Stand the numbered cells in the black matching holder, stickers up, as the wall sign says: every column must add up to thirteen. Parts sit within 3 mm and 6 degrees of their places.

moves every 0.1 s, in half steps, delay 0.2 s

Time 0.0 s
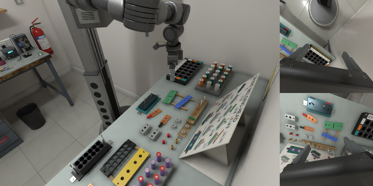C540 R530623429500600500519500598110e498533383 L505604531500600500519500598110e548503559

hold
B496500494
B486500480
B473501461
R489496497 B463502446
B460502442
L487496497 B462502447
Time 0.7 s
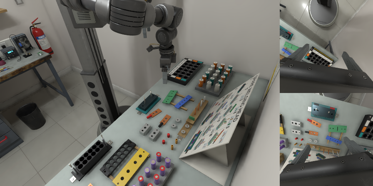C540 R513623421499600500529500596110e475533379 L498605526499600500529500596110e542503550

B471501459
B484500478
B495500492
R517504501 L517504501 B501500490
B502500478
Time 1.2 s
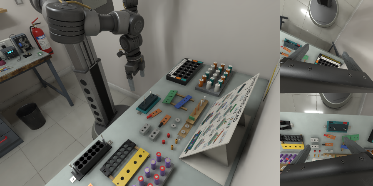C540 R485622415501600500541500591110e444533377 L484604520500600500541500591110e533503538

R495500495 B500500465
B499500455
B500500446
B500500438
R504502501 L506502498 B500500432
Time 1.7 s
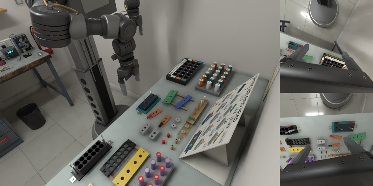C540 R471623404500600500552500585110e425533373 L483604510500600500552500585110e534503521

B500500426
B501500421
B500500420
R494498500 B500500419
B500500421
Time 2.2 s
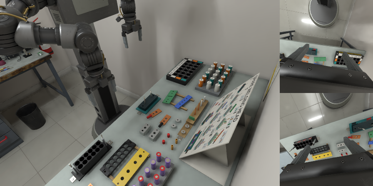C540 R437623391500600500574500568110e383533373 L477605488500600500574500568110e529503486

B500500423
B500500428
B500500432
B500500440
R500500500 B500500450
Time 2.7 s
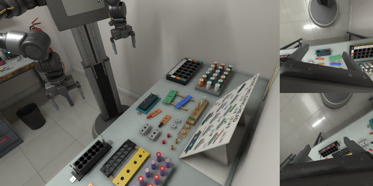C540 R399623388500600500589500545110e343533385 L465605470500600500589500545110e514503454

B500500459
L505500503 B500500469
B500500480
R504500501 B501500491
R504500501 B506500497
